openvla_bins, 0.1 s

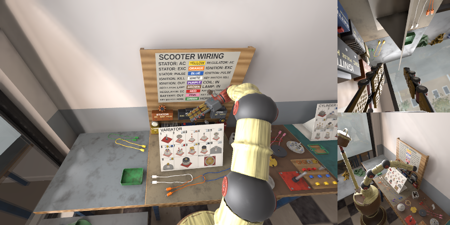R 151 27 824, -82 54 17, 9 42 -90, 45. Base. Camera 864, 0 -76 -65

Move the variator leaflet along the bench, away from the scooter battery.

128 133 129 122 129 127 86 128 128 128
